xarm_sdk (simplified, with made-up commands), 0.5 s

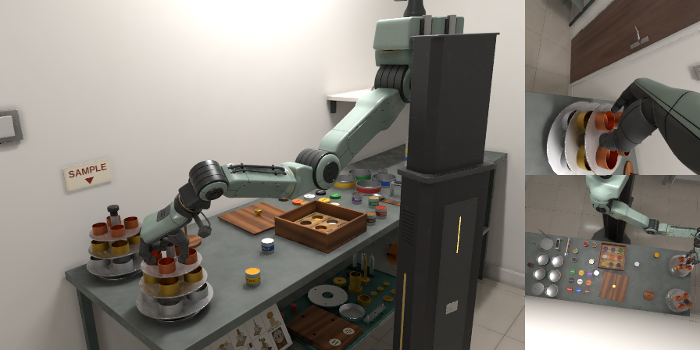R 34 763 164, 38 -16 -91, 38 92 0, 33, tips 20 20 149, 20 92 150, 8 52 89, -13 49 80. Camera -949 967 657, 86 -42 -28, -44 -89 -4
arm.set_servo_cartesian([34.3, 763.4, 164.4, -180.0, 24.4, 157.4])
arm.set_gripper_position(242)
arm.move_thumb(19.6, 20.2, 148.9)
arm.move_index(19.5, 92.0, 150.2)
arm.move_middle(7.7, 52.3, 89.5)
arm.move_ring(-13.3, 48.7, 79.8)

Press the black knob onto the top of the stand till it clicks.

arm.set_servo_cartesian([31.6, 764.4, 154.7, -180.1, 24.3, 157.4])
arm.set_gripper_position(144)
arm.move_thumb(19.5, 28.7, 148.9)
arm.move_index(20.3, 80.7, 150.3)
arm.move_middle(7.5, 52.1, 89.0)
arm.move_ring(-13.3, 48.7, 79.9)
